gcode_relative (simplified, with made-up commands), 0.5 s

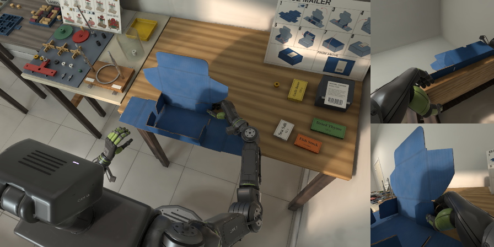R 583 -83 922, 4 87 -49, 87 21 45, 0, tips 20 43 122, 21 61 124, 4 50 125, -13 53 121, -28 55 109. L 392 264 806, 88 -45 -13, -12 6 -99, 56, tips 15 -11 125, 21 -82 126, 4 -82 126, -12 -83 122, -27 -86 109. Base. Camera 50 -325 1866, 40 29 -87, 37 -92 -14

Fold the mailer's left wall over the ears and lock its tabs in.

T1 G91 G1 X0.1 Y-0.2 Z-0.3 A0.0 B0.0 C0.0 S0.3
T2 G91 G1 X39.0 Y1.2 Z20.4 A-0.3 B-0.7 C-0.1 S58.1
